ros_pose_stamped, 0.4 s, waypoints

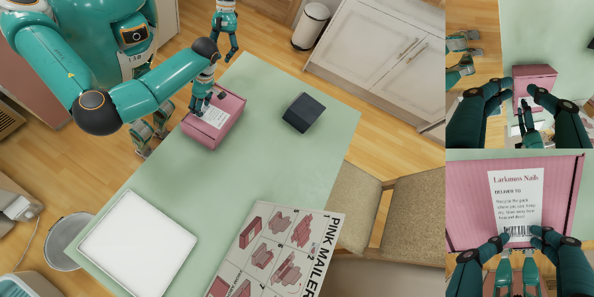R 432 -35 88, 1 -1 -100, 1 -100 1, 33, tips 0 -26 145, 12 24 147, -12 25 147. L 393 144 166, 20 -27 -94, 98 0 21, 22, tips 0 20 145, 12 -19 147, -12 -19 147. Base. Camera 684 -423 717, -15 41 -90, 84 53 10
right_pose: {position: {x: 0.4316, y: -0.0352, z: 0.0878}, orientation: {x: 1.000, y: 0.003, z: 0.003, w: 0.007}}
right_gripper: {position: 0.0330}
right_thumb: {thumb_x: 0.0000, thumb_y: -0.0256, thumb_z: 0.1453}
right_index: {index_x: 0.0115, index_y: 0.0243, index_z: 0.1465}
right_middle: {middle_x: -0.0115, middle_y: 0.0247, middle_z: 0.1465}
left_pose: {position: {x: 0.3935, y: 0.1437, z: 0.1658}, orientation: {x: 0.706, y: 0.688, z: -0.021, w: 0.168}}
left_gripper: {position: 0.0224}
left_thumb: {thumb_x: 0.0000, thumb_y: 0.0204, thumb_z: 0.1454}
left_index: {index_x: 0.0115, index_y: -0.0190, index_z: 0.1468}
left_middle: {middle_x: -0.0115, middle_y: -0.0191, middle_z: 0.1468}
base: {forward: 0.0000, left: 0.0000, turn_left: 0.000}

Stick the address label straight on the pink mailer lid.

right_pose: {position: {x: 0.4303, y: -0.0573, z: 0.1362}, orientation: {x: 0.999, y: 0.007, z: 0.020, w: -0.039}}
right_gripper: {position: 0.0606}
right_thumb: {thumb_x: 0.0000, thumb_y: -0.0398, thumb_z: 0.1456}
right_index: {index_x: 0.0115, index_y: 0.0380, index_z: 0.1469}
right_middle: {middle_x: -0.0115, middle_y: 0.0387, middle_z: 0.1465}
left_pose: {position: {x: 0.3936, y: 0.1560, z: 0.1797}, orientation: {x: 0.706, y: 0.688, z: -0.020, w: 0.169}}
left_gripper: {position: 0.0602}
left_thumb: {thumb_x: 0.0000, thumb_y: 0.0394, thumb_z: 0.1454}
left_index: {index_x: 0.0115, index_y: -0.0380, index_z: 0.1468}
left_middle: {middle_x: -0.0115, middle_y: -0.0381, middle_z: 0.1468}
base: {forward: -0.0004, left: 0.0000, turn_left: 0.000}
